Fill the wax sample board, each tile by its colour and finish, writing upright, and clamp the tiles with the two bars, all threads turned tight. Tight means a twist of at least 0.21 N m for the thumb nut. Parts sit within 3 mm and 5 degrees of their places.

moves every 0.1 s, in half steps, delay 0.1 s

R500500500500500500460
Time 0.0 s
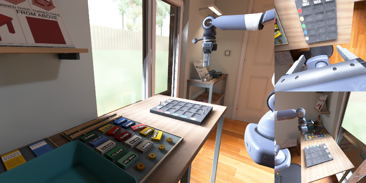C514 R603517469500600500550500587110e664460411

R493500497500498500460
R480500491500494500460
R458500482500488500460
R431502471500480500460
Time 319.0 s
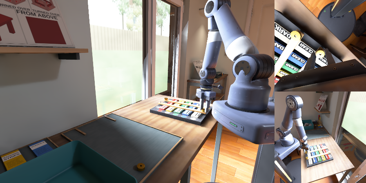C514 R604585463500600500542500409033e605442458

R499500498500382500500
R499500498500384500500
R502500499500386500500
R502500499500386500500
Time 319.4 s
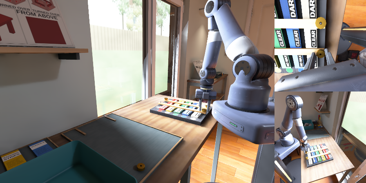C514 R603585463500600500597500475033e605442458

R500500500500384500500
R500500500500382500500
R500500500500382500500
R500500500500382500500
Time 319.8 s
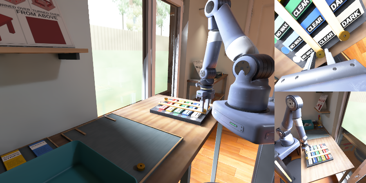C514 R604585463500600500575500566033e605442458

R500498500500382500500
R499498498500382500500
R499500498500382500500
R500500500502384499500
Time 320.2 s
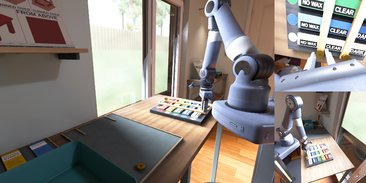C514 R604585463500600500507500600033e605442458

R500500500502382499500
R502500499500382500500
R502500499500388500500
R500498500500410500500
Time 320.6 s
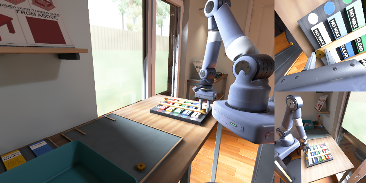C514 R604585463500600500420500560033e605442458

R499498498500436500482
R500500500500466500500
hold
hold
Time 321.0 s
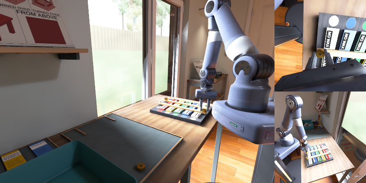C514 R604585463500600500403500524027e605442458

R500500500500500500500
hold
hold
R500500500500546500500
R498500501500592500500
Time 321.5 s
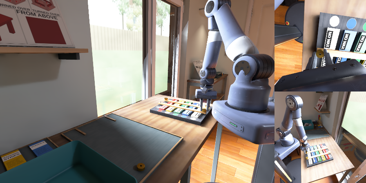C514 R604585463500600500407500536025e605442458

R498500501500608500500
R498500501500610500500
R498500501500608500500
R498500501500608500500
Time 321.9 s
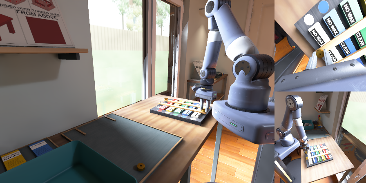C514 R604585463500600500454500589025e605442458

R498500501500610500500
R498500501500610500500
R498500501500610500500
R498500501500608500500
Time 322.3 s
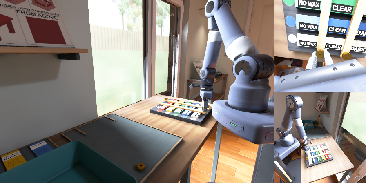C514 R604585463500600500544500590025e605442458

R498500501500608500500
R498500501500610500500
R498500501500610500500
R498500501500608500500
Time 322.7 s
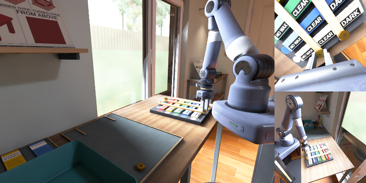C514 R604585463500600500592500539025e605442458

R498500501500610500500
R498500501500610500500
R498500501500608500500
R498500501500610500500
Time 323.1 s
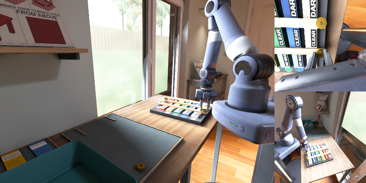C514 R604585463500600500591500459025e605442458

R498500501500612500500
R498500501500610500500
R500500500500610500500
R500500500500610500500
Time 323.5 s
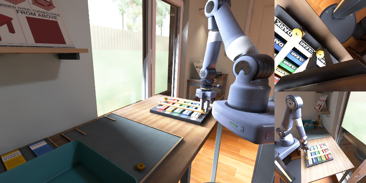C514 R604585463500600500530500405025e605442458

R500500500500608500500
R500500500500608500500
R500500500500588500500
R500500500500564500510
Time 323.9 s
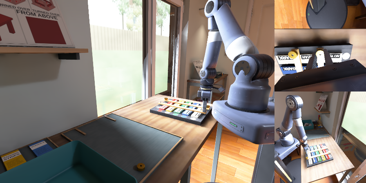C514 R604585463500600500453500412025e605442458

R500500500500536500508
hold
hold
hold
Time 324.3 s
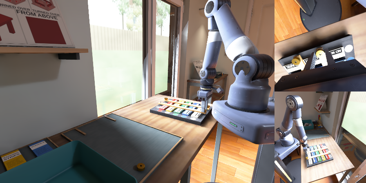C514 R604586463500600500435500424033e605442458

hold
R499494498
R499488498
R500478500
R499474498
R490480495500494500500
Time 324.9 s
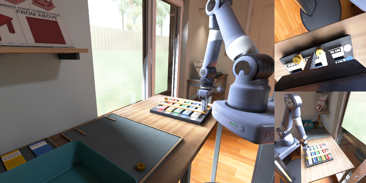C514 R604583463500600500435500424033e606440455

R476490492500484500503
R450496485500468500500
R424498478500452500500
R401500469500438500500
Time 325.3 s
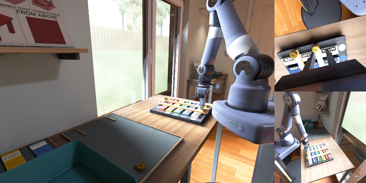C514 R598580461500600500445500416036e603438450

R387500461500426500500
R381500453498420501500
R381500449498420501500
R385500444498422501500
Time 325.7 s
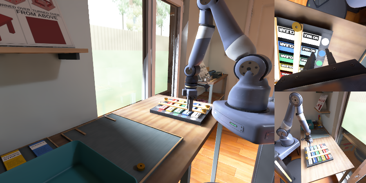C514 R574580453500600500495500400036e587438441

R385500441498422501500
R390500438498422501500
R392500432498420501500
R396500424498420501500
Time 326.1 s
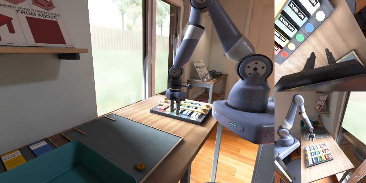C514 R550580440501600500551500414036e573441428

R400500419498422501500
R405500412498420501500
R414500408498422501500
R419498400498420501500
